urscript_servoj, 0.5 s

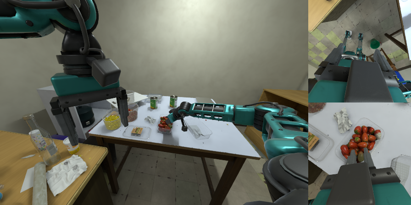R joints 59 77 -73 95 -125 44 -148, 542 -474 78, 64 -13 -76, -4 -99 13, 26. L joints 120 4 -85 89 -60 97 -92, 341 -63 332, 0 0 -100, 0 -100 0, 94. Torso joints 173. Camera 116 -53 482, 75 -52 -41, -57 -82 0
servoj([1.0301, 1.3364, -1.2680, 1.6533, -2.1893, 0.7720, -2.5908]) # right
rq_move(185) # right
servoj([2.0933, 0.0709, -1.4826, 1.5477, -1.0479, 1.6932, -1.6082]) # left
rq_move(0) # left
set_torso([0.173])

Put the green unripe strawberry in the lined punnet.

servoj([0.9911, 1.3175, -1.2831, 1.6186, -2.2249, 0.7181, -2.5665]) # right
